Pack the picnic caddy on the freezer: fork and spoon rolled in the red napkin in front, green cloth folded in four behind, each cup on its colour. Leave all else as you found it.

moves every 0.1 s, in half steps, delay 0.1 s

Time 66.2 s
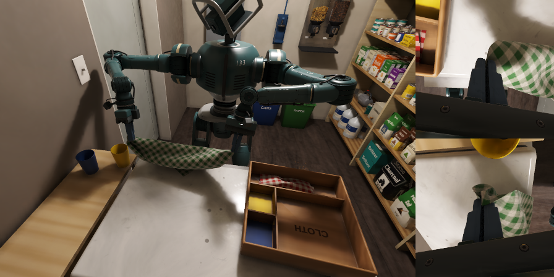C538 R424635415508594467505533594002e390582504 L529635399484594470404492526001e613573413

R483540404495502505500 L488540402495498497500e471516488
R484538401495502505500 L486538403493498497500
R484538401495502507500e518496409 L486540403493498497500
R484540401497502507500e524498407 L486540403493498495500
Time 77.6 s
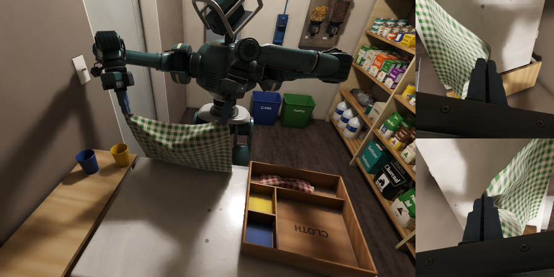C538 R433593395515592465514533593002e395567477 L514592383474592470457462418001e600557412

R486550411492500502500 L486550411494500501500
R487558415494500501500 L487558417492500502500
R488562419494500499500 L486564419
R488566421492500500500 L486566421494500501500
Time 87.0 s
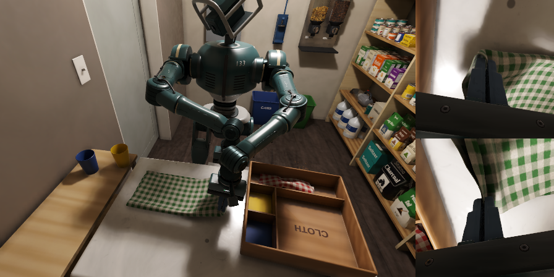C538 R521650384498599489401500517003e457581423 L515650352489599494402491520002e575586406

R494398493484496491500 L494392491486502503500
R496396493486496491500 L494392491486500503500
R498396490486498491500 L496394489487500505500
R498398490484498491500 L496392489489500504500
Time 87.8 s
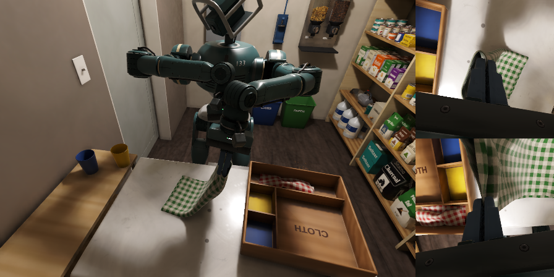C538 R519603381513593465402517511003e444558430 L512604349484596476403490523002e579562408

R498398490484498491500 L496394489486500503500
R498396490484498491500 L496394489486500503500
R498396490486496491500 L496394489486502503500
R498396492484496491500 L496392489486502503500
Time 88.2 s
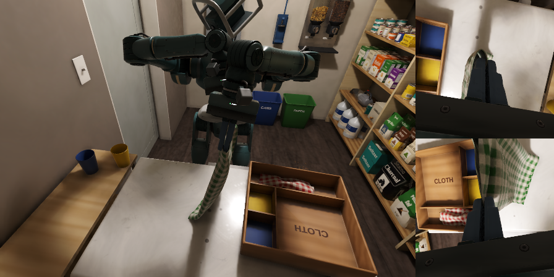C538 R518577378520586453404526505003e441548435 L511577347482592466404490525002e574550413

R500394492484498489500 L496392489486500503500
R500402492486498491500 L496400489486500503500
R499440496491498494500 L496438491
L499480494496500501500
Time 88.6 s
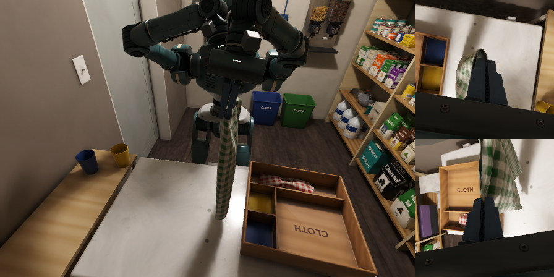C538 R518556377527578444405533500003e442543438 L510555345480589459404490527002e563543419

R502500498
hold
hold
B500502500
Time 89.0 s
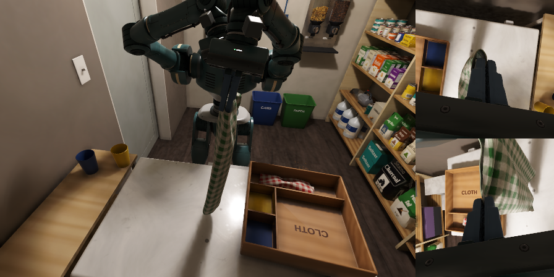C538 R518555376527578443406533500003e442543439 L511555345479589458404490527002e563543419

B500507500
B500513500
B500518500
B500522500
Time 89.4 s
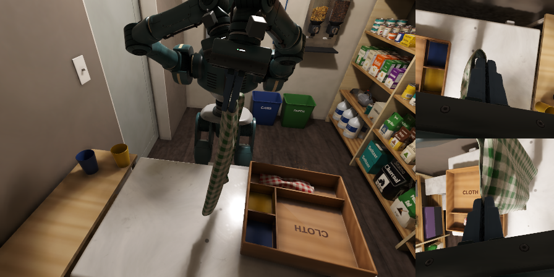C538 R521555376527578443406533500003e447543438 L514555345480589458404490527002e568543418

B500526500
B500530500
B500533500
B500534500
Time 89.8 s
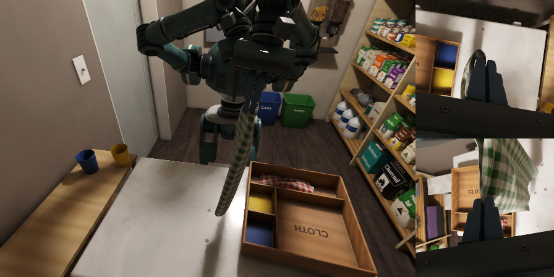C538 R531555374527578443406533500003e456543436 L524555343480589458404490527002e577543417

B500535500
B500535500
B500535500
B500534500
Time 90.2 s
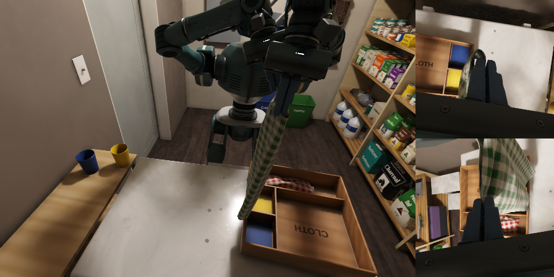C538 R547555372527578443406533500003e471543434 L540555341479589458404490527002e592543415

B500532500
B500528500
B500524500
B500520500
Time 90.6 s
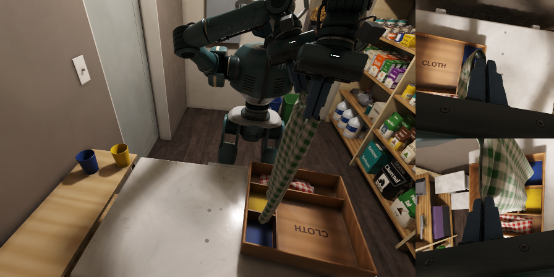C538 R563555370527578443406533500003e488543432 L556555338479589458404490527002e609543412

B500516500
B500511500
hold
hold
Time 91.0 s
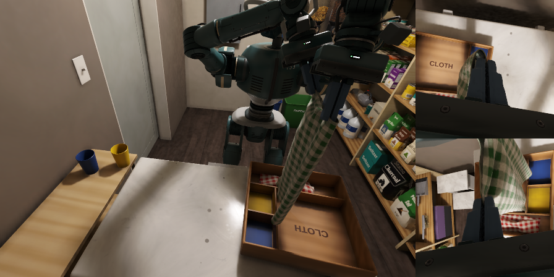C538 R569555369527578443406533500003e493543431 L562555337479589458404490527002e614543411

hold
hold
hold
hold
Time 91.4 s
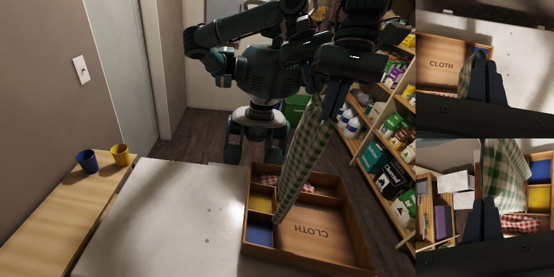C538 R568555369527578443406533500003e492543431 L561555338479589458404490527002e614543411

hold
R500500500500500500500 L500500500500500500500
R507500496 L507500496
R543500481497498496500 L540498478496502501500
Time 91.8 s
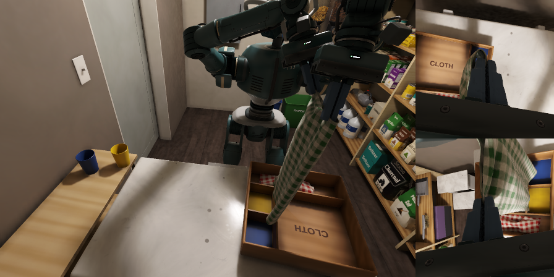C538 R569555369527578443406533500003e493543431 L561555338480589459404490527002e614543411

R582502461494498493500 L580498459495502503500
R605506454494496493500 L601502453495502503500
R608508458494496493500 L603506455494502501500
R601512465494496491500 L598510462493500497500
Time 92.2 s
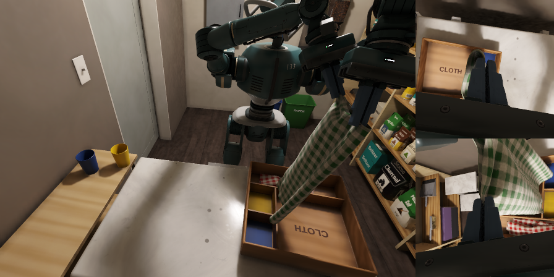C538 R586555361532575442407537497003e511543426 L579554330478587456405490528002e629544408

R600516472494494491500 L597514466
R595524477494492491500 L592524471497498495500
R586534481494492491500 L583534477497496495500
R563548487494494493500 L560546482497498495500
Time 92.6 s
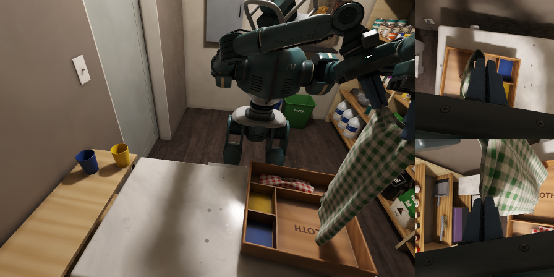C538 R607559355538570440410542492003e527547424 L599558324481587454404493528002e642547407

R540560494 L538558488499498496500
R510570500500500500500 L509570496
R485578507503502504500 L482578502500500500500
R458580513504504507500 L455578509500502502500
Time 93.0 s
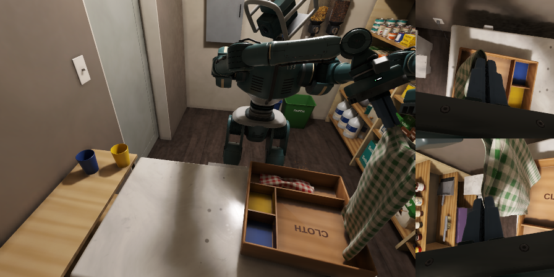C538 R613570353540568439411544490003e528552422 L605569322483587453404495526002e650552407

R438578519506506511500 L436576515501504504500
R427578521507508513500 L428578517501504506500
R425580521507510513500 L424580519501502506500
R427584521507510513500 L426582517501502506500
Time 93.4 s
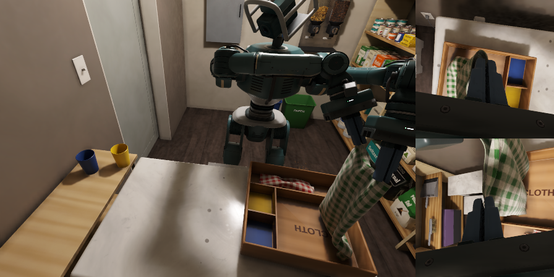C538 R601586356532573439407537496003e516555420 L593586325480587455404493528002e651559404

R429588521509510513500 L428584517503504505500
R431590520509508514500 L430586518503504505500
R431588520507508515500 L430586518501504506500
R431588520507510513500 L430586518501504506500e469534488
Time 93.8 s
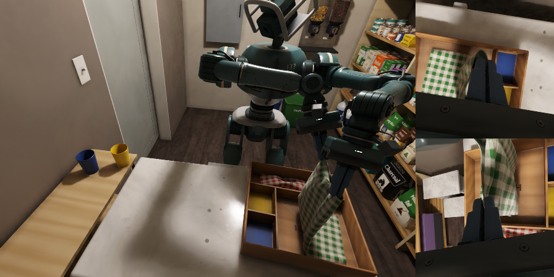C538 R585605360520578441404528504003e505560419 L577604329476587457405488530002e647566401

R436584519507510513500 L436582515e463532489
R452578516508508511500 L453576511502502502500e468528492
R475568509507504507500 L477568507504500499500e481530496
R514560499508502500500 L514558497503498495500e497526496
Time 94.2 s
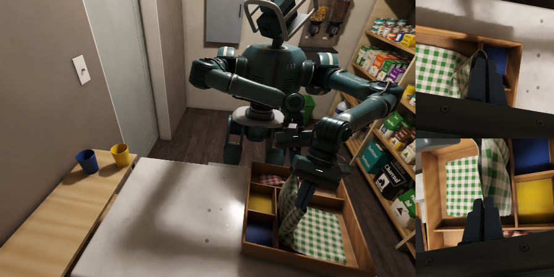C538 R571625363509583445402519512003e498567419 L563624332473588460406486531002e638575398

R551552490507498494500 L548550486502496491500
R580548482508496490500 L580546480504494487500
R588542480508494488500 L587540478505494485500
R559524488 L556524487502496489500
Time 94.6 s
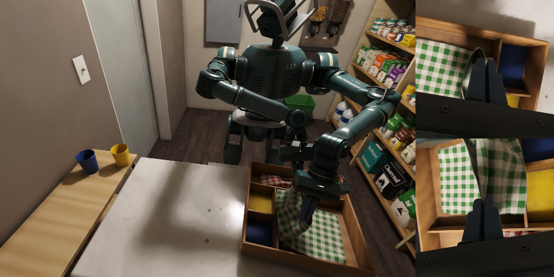C538 R581635361512585449403521512003e506573416 L573634330480590461404491528002e642578399

L518508496
R504500501500500498500
hold
R502500500 L500500498
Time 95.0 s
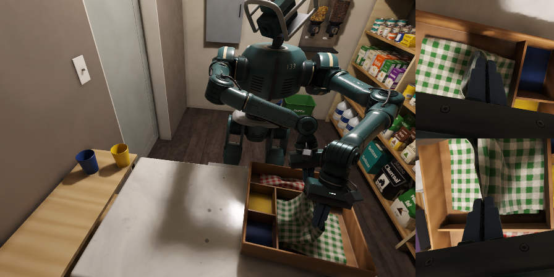C538 R588638360516586451404524511003e512576415 L580637328485591462404495526002e644579399

hold
hold
hold
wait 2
R535528491499498496500 L534528489500500498500
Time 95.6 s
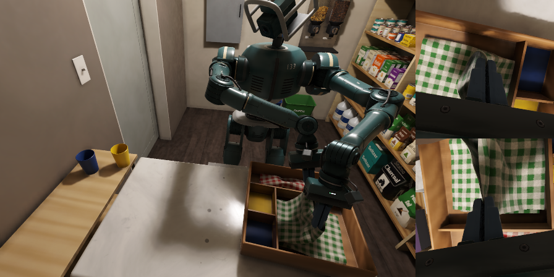C538 R588638359516586451404524511003e512576415 L580637328485591462404495526002e644579399

R570554482498496492500 L569554478499498496500
R579564478498496492500 L579566476499498496500
R572560481498496492500 L569562478499498494500
R559558488496494491500 L556556483497498495500
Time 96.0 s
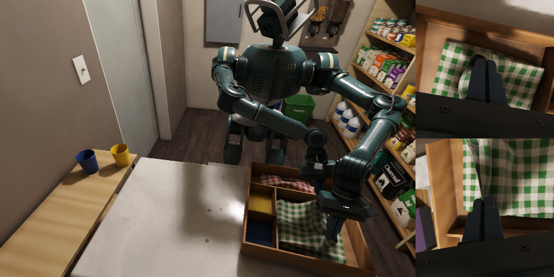C538 R602649355521585451405529509003e522584415 L594648324488591461403498525002e649584400

R549554490496494491500 L544554487497498495500
R541552492498496492500 L540554488499496494500
R536548495498496492523 L533548491499498494524
R522530498 L517528494
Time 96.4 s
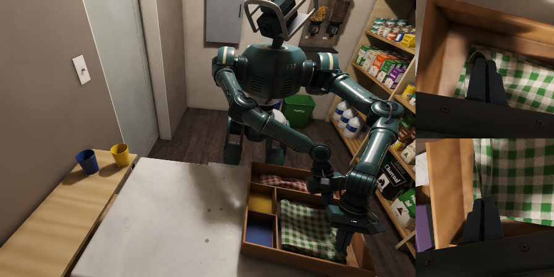C538 R611661353527582450406535505003e533594417 L604660321493592461403502523003e651590401

R506510499
hold
hold
hold
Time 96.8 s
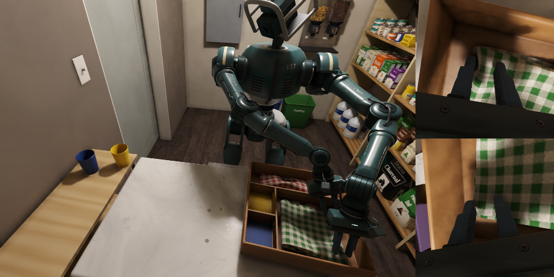C538 R613663353529581450407536504026e536597418 L605663321494591460403503523026e651592401

R502500500 L502498500
R514494497 L514494497
R525484495 L525486495
R524470495 L521470494
R511456496 L511454496
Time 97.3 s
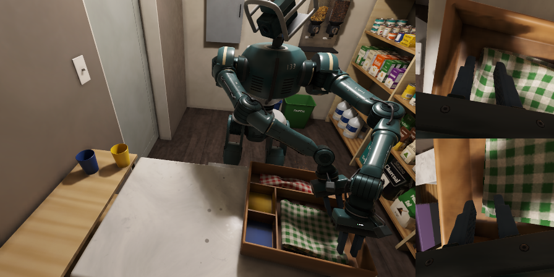C538 R617661352529582450407536504026e539597419 L609660320494591460403503523026e653591401

R494440499 L496440501
R482426504 L484426503
R475416505 L476416505
R473418506 L473418508e491452498
